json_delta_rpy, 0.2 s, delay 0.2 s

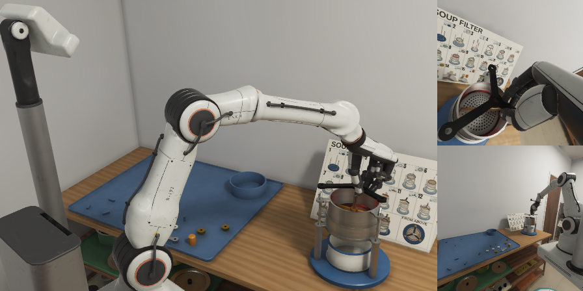R 716 -198 300, 0 0 -100, 95 -30 0, 12, tips 22 49 176, 34 81 179, 9 82 178, -15 61 79, -32 60 72. Base. Camera -442 -795 1036, 63 65 -42, 71 -71 -4

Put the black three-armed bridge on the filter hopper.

{"arm": {"position": {"x": -1.3, "y": 1.0, "z": -2.3}, "rotation": {"roll": 0.1, "pitch": -1.0, "yaw": -0.5}, "grip": 0.00}}
